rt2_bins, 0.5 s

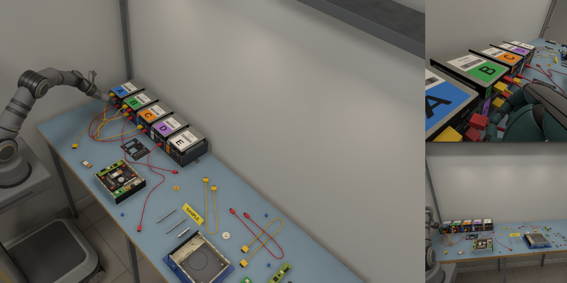R 613 136 76, 54 9 -84, 15 -99 0, 0, tips 16 30 91, 16 42 92, 6 37 54. Base. Camera -31 -1082 1203, 54 44 -72, 71 -70 10

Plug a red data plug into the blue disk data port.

0 132 128 129 133 129 128 255 128 128 128 128 128 128 128 128 128 128 128 128
